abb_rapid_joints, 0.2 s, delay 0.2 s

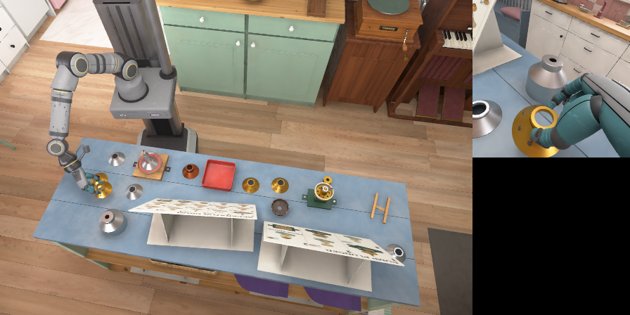R joints 32 42 15 88 50 39 -57, 575 -50 90, -6 47 -88, 99 13 0, 20, tips 13 17 104, 13 62 105, 5 37 56. Torso joints 517. Base. Camera 1094 510 1203, -51 0 -86, 1 100 -1
MoveAbsJ [32.0,42.1,15.2,87.8,49.6,38.9,-56.9], vmax, fine, tool0;
g_MoveTo 19.8;
Set_thumb [13.0,16.8,104.3];
Set_index [13.0,61.9,105.3];
Set_middle [5.3,36.6,56.4];
Set_torso [517.5];
Set_base [0.0,0.0,0.0];

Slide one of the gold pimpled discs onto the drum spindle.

MoveAbsJ [30.8,26.3,20.4,100.2,46.4,49.2,-59.0], vmax, fine, tool0;
g_MoveTo 4.4;
Set_thumb [12.9,23.9,103.3];
Set_index [13.1,54.5,104.1];
Set_middle [5.3,37.6,54.3];
